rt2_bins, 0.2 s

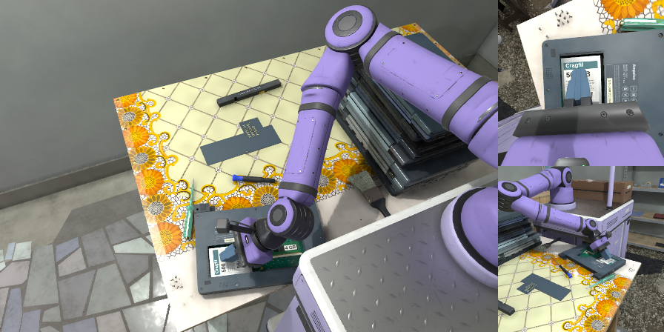R 452 391 40, 10 68 -73, 99 -16 0, 0. Camera 214 471 798, 50 -24 -83, -39 -92 4

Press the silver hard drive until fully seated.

0 128 128 126 128 128 128 255
